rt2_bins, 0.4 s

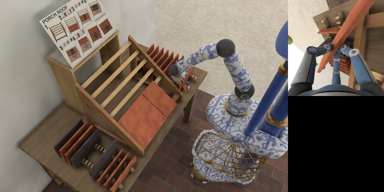R 479 -20 907, 8 -59 -81, 75 57 -34, 4, tips 0 -15 146, 3 5 145, -6 5 143. Base. Camera 45 1123 2173, 34 -53 -78, -85 -53 -1

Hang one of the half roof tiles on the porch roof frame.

0 135 164 135 91 141 171 199 128 128 128 129 127 128 128 128 128 128 128 128
